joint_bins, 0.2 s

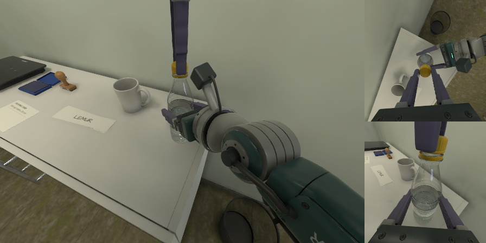R joints 21 -4 -48 67 -158 22 -10, 410 141 97, 58 67 -45, 76 -65 0, 61. L joints 91 28 -95 80 -88 86 -6, 401 132 221, 0 0 -100, -85 -53 0, 31. Torso joints 643. Camera 174 31 328, 63 26 -73, 39 -92 0

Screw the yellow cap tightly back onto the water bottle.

128 128 128 128 128 128 128 164 127 128 129 128 127 129 47 4 128
